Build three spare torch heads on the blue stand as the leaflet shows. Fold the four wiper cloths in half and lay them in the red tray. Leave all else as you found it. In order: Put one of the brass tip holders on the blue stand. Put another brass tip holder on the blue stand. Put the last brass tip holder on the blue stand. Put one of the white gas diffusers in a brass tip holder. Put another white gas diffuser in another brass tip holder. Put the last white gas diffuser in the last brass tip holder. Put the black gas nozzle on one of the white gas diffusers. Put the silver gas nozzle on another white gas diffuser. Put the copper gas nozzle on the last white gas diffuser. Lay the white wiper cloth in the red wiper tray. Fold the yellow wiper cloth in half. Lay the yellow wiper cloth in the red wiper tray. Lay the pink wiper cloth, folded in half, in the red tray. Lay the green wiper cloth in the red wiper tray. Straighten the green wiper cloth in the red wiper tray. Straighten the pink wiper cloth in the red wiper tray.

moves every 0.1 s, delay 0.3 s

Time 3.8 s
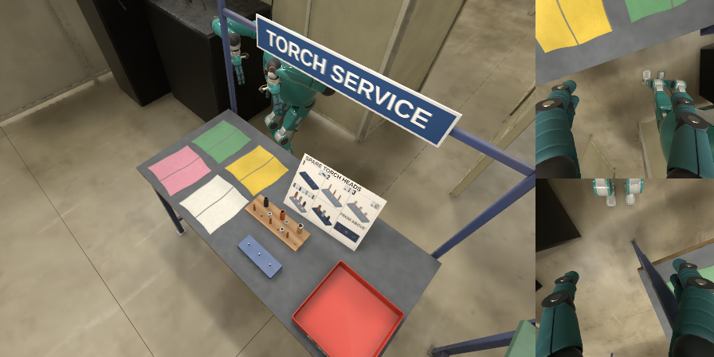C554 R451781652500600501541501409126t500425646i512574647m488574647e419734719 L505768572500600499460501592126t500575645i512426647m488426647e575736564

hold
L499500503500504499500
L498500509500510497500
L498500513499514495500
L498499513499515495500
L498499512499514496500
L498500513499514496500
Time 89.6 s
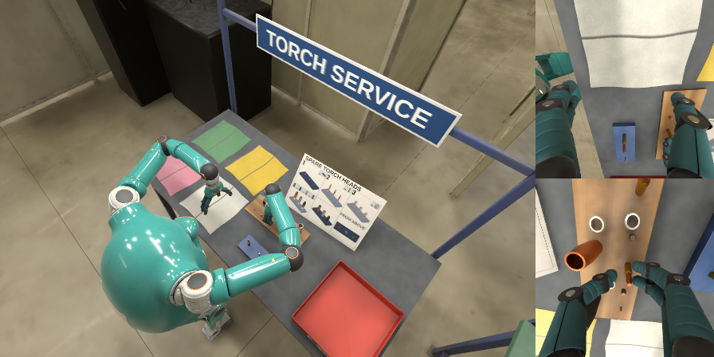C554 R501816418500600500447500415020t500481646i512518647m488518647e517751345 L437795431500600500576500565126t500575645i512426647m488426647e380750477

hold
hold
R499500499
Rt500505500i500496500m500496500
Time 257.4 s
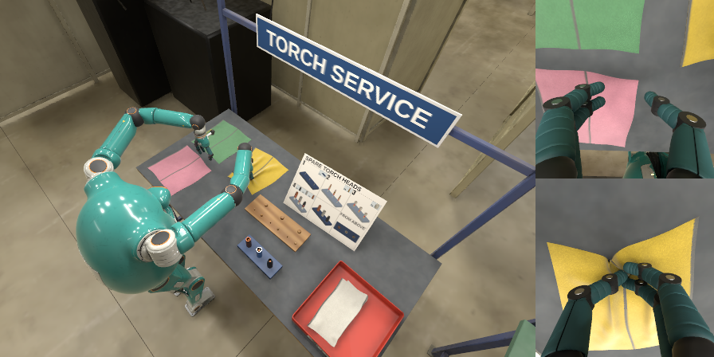C554 R467826487498600501430498572000t500495642i512506644m488501642e460755412 L413802510500600501571501430055t500537646i512465647m488465647e339741515

Rm500491495
Ri500484493
hold
hold
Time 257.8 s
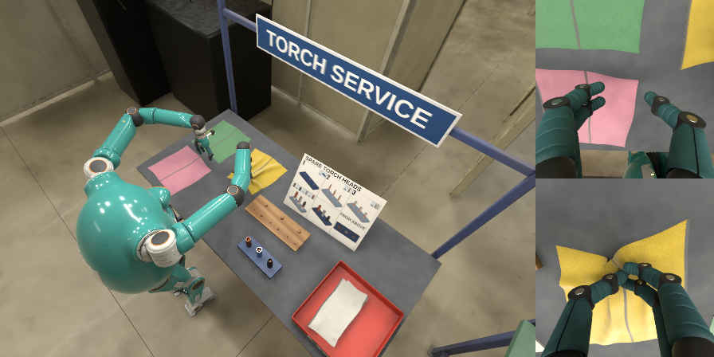C554 R466823485498600501430498572000t500496642i512506645m488500642e462754411 L413802510500600501571501430055t500537646i512465647m488465647e339740515

R495500497 Lt500497500i500503500m500502500
R489500494 Lt500495500i500505500m500505500
R484501490 Lt500495500i500505500
R480501487 Lt500495500i500505500m500505500
R476500485 L501500499500500501500t500495500i500505500m500505500
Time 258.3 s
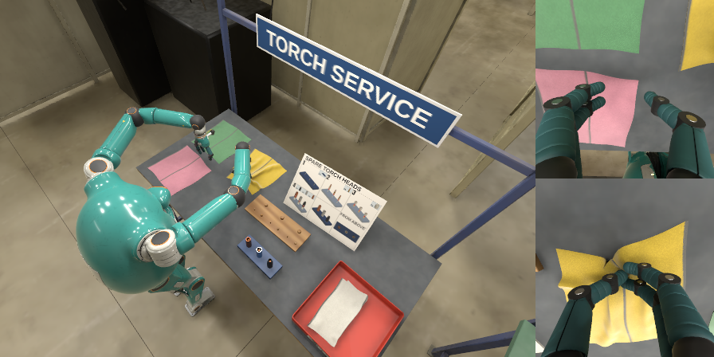C554 R464823485498600501430498572000t500495642i512506645m488500642e462754410 L413802510500600501571501430053t500535646i512466647m488465647e339741515

R475499484e510496488 L501500498t500494499i500505499m500504499
R475500481500499500500e510495488 L502500497t500498500i500502500m500503500
R474500479 L504501496m500501500
R474501478 L506502494
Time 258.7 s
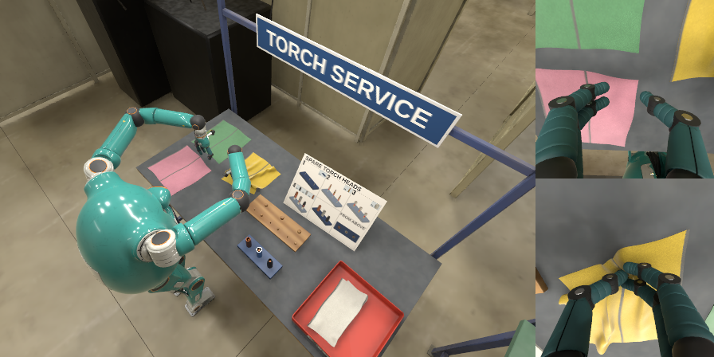C554 R454823478499600501430498572000t500495642i512506645m488500642e468753404 L413802510499600501571501430039t500528646i512472647m488472646e340740514

R475500478 L508503493
R476500478 L511503490
R475500477 L514503486
R475500476 L518503482
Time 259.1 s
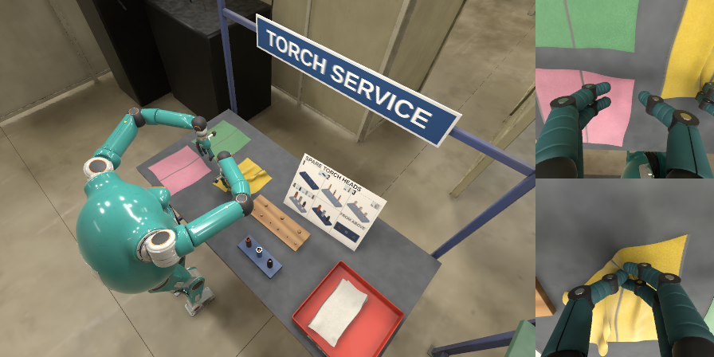C554 R444823469499600501430498571000t500495642i512506645m488500642e471753400 L415803508499600501571501430038t500528646i512473647m488473646e341741514

R477500477 L521504479
R477500477e503497496 L524506476
R478500478 L526508474
R479500479 L528509472
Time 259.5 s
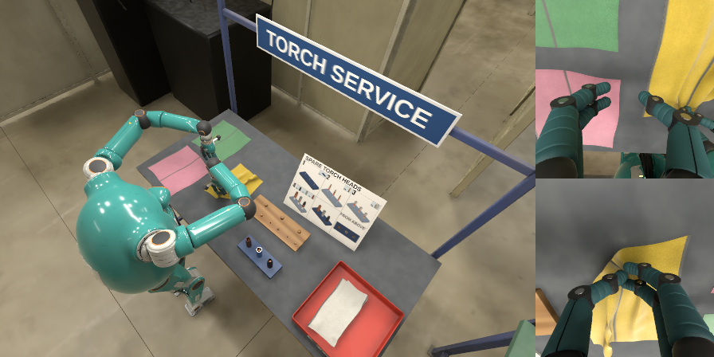C554 R433823459499600501430498571000t500495642i512506645m488500642e474753396 L422804501499600501571501430038t500528646i512473647m488473646e348742512

R480501480500499500500 L528510471
R482501482 L527510473
R484500484 L526511475
R487500487 L522511477
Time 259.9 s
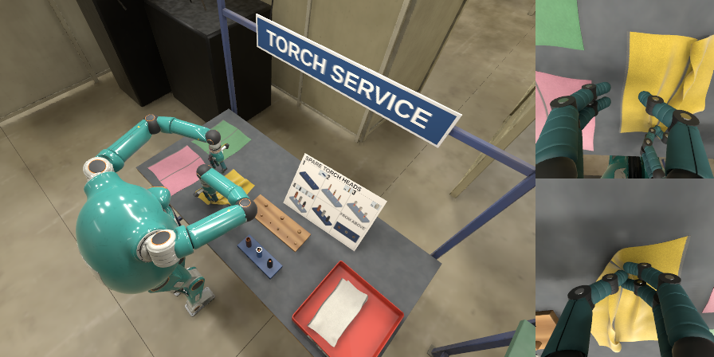C554 R423823449499600501430498571000t500495642i512506645m488500642e475753395 L434808489499600501571501430038t500528646i512473647m488473646e360745507

R489500490 L519510480
R492500493 L514508486
R495500495 L509506491
L504503496
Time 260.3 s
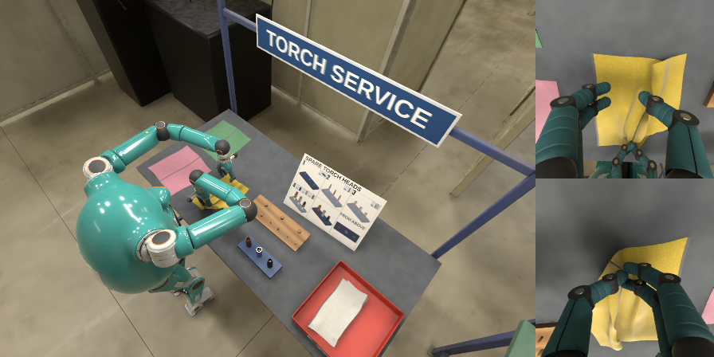C554 R416823442499600502429498571000t500495642i512506645m488500642e475754395 L445813478499600501571501430038t500528646i512473647m488473646e375748497

L501501499
hold
hold
hold
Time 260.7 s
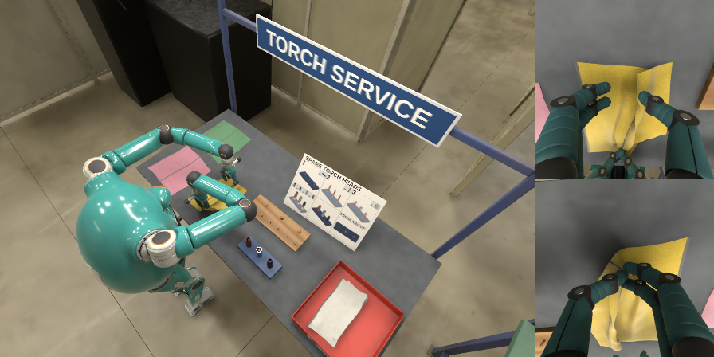C554 R415823441499600501429498571000t500495642i512506645m488500642e475754395 L448814475499600501571501430038t500528646i512473647m488473646e377749494

L494503506
L489507511
L488512512
L490515510
L494516505
L497515502
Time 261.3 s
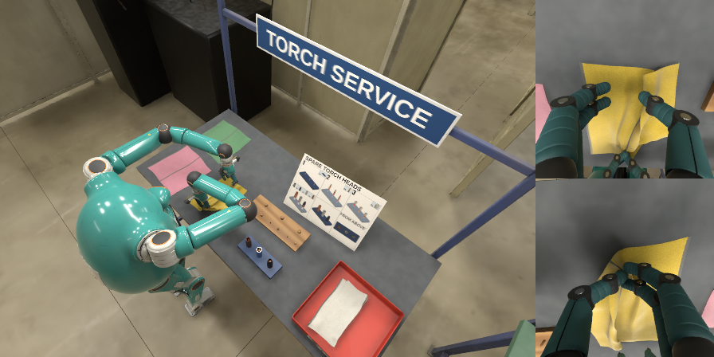C554 R415823441498600501429498571000t500495642i512506645m488500642e475754395 L446816478499600501571501430038t500528646i512473647m488473646e375750496

L499511501
L500508500
L500504500
L500502500
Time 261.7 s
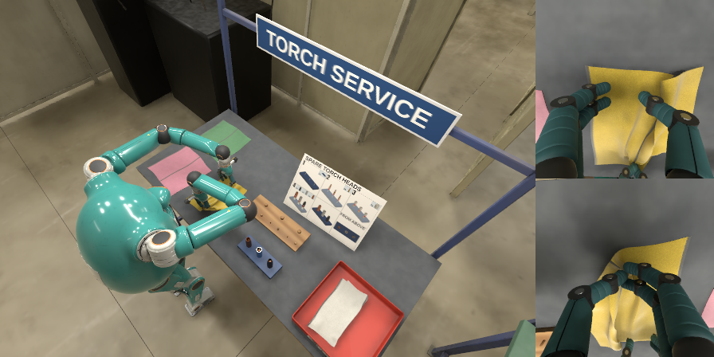C554 R415823441498600501429498571000t500495642i512506645m488500642e475754395 L443823480499600501571501430038t500528646i512473647m488473646e372754498

hold
hold
L498502502i500501500
L495502505
L492502507
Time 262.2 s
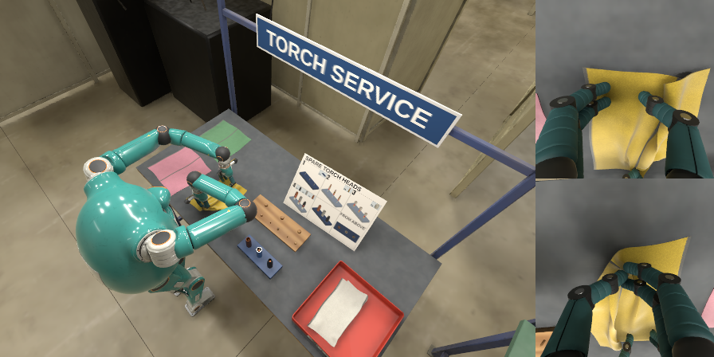C554 R415823441498600501429498571000t500495642i512506645m488500642e475754395 L443824481499600501571501430038t500528646i512473647m488473646e372754498

L491502509500500500500
L490502510t500498499
L489502511t500497499i500497500
L489502510i500496501
